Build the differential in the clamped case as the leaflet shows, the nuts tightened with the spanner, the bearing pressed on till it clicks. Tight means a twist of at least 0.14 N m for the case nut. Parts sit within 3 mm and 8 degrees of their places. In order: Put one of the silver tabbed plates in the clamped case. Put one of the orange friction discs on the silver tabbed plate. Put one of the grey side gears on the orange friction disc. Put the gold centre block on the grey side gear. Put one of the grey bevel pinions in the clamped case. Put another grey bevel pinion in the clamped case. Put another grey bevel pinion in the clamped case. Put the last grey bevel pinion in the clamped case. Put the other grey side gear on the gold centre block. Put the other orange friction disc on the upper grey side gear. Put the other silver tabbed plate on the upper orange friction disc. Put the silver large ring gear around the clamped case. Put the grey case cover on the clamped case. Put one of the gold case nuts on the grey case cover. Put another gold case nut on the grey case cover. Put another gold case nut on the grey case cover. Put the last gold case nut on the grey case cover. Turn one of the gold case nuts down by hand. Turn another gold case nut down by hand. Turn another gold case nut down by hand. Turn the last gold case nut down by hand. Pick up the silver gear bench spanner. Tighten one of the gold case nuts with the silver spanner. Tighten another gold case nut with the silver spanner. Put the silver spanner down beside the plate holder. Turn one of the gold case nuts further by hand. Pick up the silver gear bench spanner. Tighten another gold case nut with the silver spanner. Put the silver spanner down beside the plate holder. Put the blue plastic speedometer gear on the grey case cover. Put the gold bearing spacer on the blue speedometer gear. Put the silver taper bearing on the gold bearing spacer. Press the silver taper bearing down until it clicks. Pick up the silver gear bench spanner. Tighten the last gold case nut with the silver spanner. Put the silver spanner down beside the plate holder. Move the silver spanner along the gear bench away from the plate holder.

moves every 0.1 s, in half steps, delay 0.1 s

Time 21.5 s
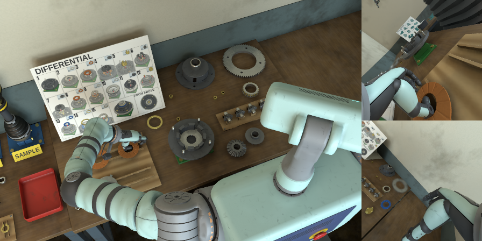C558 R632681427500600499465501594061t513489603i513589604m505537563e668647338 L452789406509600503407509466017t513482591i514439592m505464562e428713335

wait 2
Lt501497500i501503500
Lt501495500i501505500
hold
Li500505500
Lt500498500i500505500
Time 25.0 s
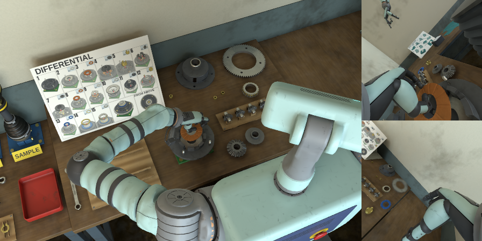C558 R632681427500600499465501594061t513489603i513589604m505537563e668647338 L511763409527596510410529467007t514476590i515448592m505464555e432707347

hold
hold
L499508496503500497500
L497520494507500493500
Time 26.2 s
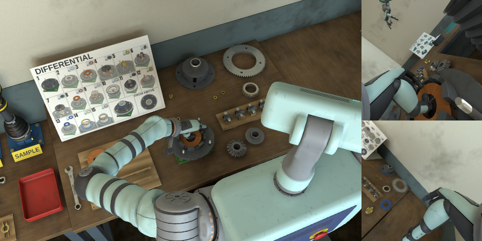C558 R632681427500600499465501594061t513489603i513589604m505537563e668647339 L511774408533593515413536468007t514476590i515448592m505464555e434719341

hold
Lt500499499i500503498
Lt500499500i500501500
Lt500501500i500499500
Lt500502500i500498500
Lt500502500i500497500
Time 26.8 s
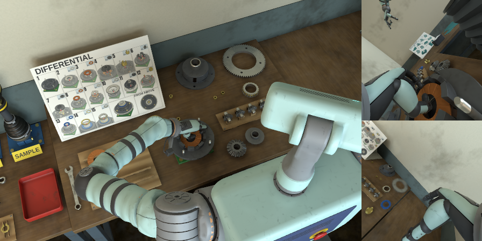C558 R632681427500600499465501594061t513489603i513589604m505537563e668647339 L511774408533593515413536468008t514477591i515447592m505464555e434719341

Lt500503500i500497500
Lt499506500i499493500m500500501
Lt499507500m500500504
Lm500500505
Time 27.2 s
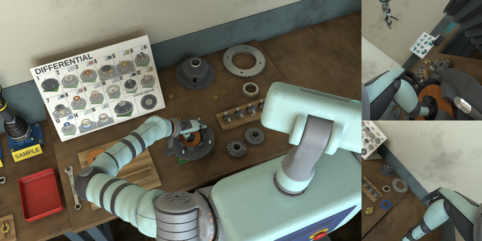C558 R632681427500600499465501594061t513489603i513589604m505537563e668647339 L510774408533593515413536468018t514483591i514441592m505464557e434719341

Lt500501500m500500505
Lt500498500
Lm500500502
hold
Lt500499500
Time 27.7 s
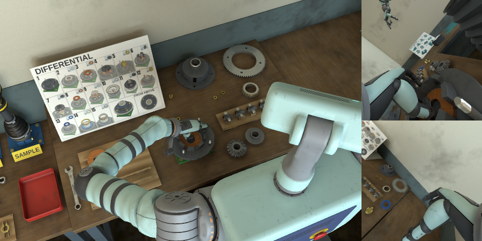C558 R632681427500600499465501594061t513489603i513589604m505537563e668647339 L510774408533593515413536468018t514483591i514439592m505464562e434719341

hold
R497498497t500502501i500498501 L500496497
R487508498500494500500t500508501i499492501e508512509 L500484497e494486505
R472522498500488500500t500512501i500489501e514522522 L499470499e490474507
R450542502499480499500t500512501i500488501e515518535 L499458499
R433560503497472497500i500492499e511512549 L496450498
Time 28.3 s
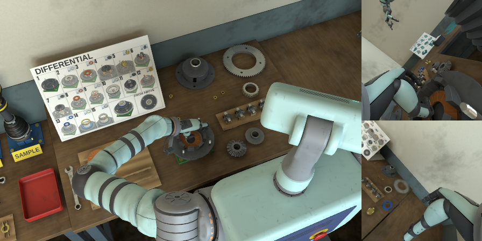C558 R628685427500600499459501591048t513497604i513578606m505537563e670650343 L510770408533593515413536468018t514482591i514439592m505464562e432714342

R423570504497468497500t500505499i500492499e508512560 L468456494500500503500
R419572503497466497500t500503498i500491499e503510570 L437468489498500504500
R418572501497466497500t500507499i500489500 L414482485495500507500
R418572501497466497500t500509500i500495500 L403494482495500507500
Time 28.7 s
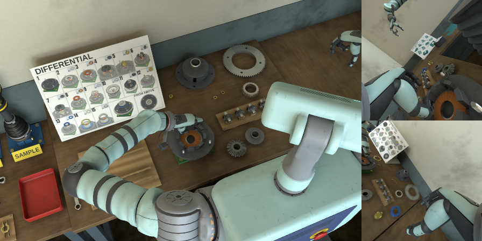C558 R611701429503600497438505579034t513506605i513567605m505537563e671652358 L501762407530594514412533467018t514482591i514439592m505464562e426708337

R421572501497466497500t500510500i500496500 L400500482497502508500
R422572500499466499500t500511499i501488498m500500499 L400504485495502510500
R422574494499466499500t500499500i500498500m500499500 L403510485495500510500e486484472
R423574489497464497500t500501500m500499500 L403518485495500510500e489488475
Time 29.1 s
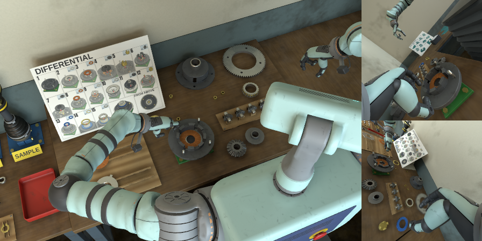C558 R594718429507600496420508560017t513518604i513557605m505537562e668661379 L479763404524596511410526467018t514482591i514439592m505464562e422705328

R424574484499464496500m500500501 L405526483495500510500e493496480
R425574479500464497500 L406530485497500508500e496502487
R428572471500464497500 L406532485497500508500
R430574464499464496500 L407532484495500510500
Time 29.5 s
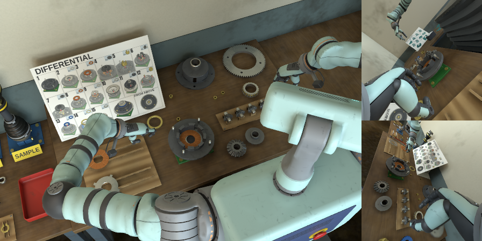C558 R577735426511599497407511535019t513517605i513561605m505536563e660675397 L458769401518598508408520466018t514482591i514439592m505464562e421705324

R432574457499464496500 L409532485495500510500e507524499
R435572454500464497500 L409532485497500508500e511532503
R438572451500466497500 L412532485497500508500e514532509
R438570448499466496500 L419528487495500510500e516532518
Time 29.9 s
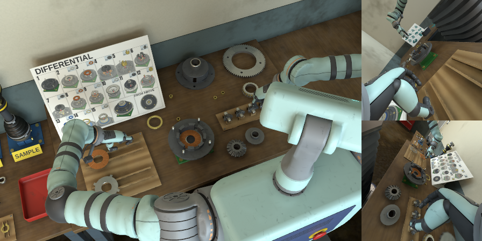C558 R562752417515599500401515509019t513517604i513561605m505537563e648691409 L437777397513599505407514466018t514482591i514439592m505464562e423710324

R438570446500464494500 L440522490497500508500e515526519
R439570444502464496500 L462514494e512518516
R441568446500466497500 L483504496e507510510
R445564450500468497500 L497498497
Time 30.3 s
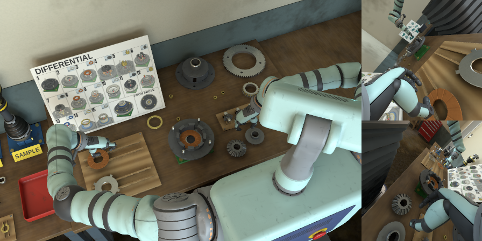C558 R548768405518598504403519482019t513517604i513561605m505537563e631706415 L425782396509600503407510466018t514482591i514439592m505464562e425715327

R458548462500474497500
R474530475500484500500 L501496499499500501500
R489512488500492500500
L504496499
